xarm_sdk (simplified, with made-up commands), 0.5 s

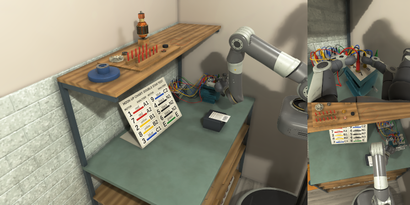R 621 -326 196, 72 -69 0, -69 -72 -1, 14, tips 0 -20 157, 30 124 158, 0 17 160, -30 125 157. Base. Camera 160 1200 910, 47 -73 -49, -86 -51 -6
arm.set_servo_cartesian([620.9, -325.9, 196.1, -69.3, -89.7, -154.6])
arm.set_gripper_position(76)
arm.move_thumb(0.0, -19.8, 157.3)
arm.move_index(30.3, 123.5, 157.9)
arm.move_middle(0.0, 17.1, 160.1)
arm.move_ring(-30.3, 125.1, 156.6)
base.move(0.0, 0.0, 0.0)

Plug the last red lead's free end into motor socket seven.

arm.set_servo_cartesian([620.8, -326.0, 196.1, -69.4, -89.7, -154.5])
arm.set_gripper_position(3)
arm.move_thumb(0.0, -13.1, 158.0)
arm.move_index(30.3, 124.4, 157.0)
arm.move_middle(0.0, 9.0, 160.2)
arm.move_ring(-30.3, 124.7, 157.3)
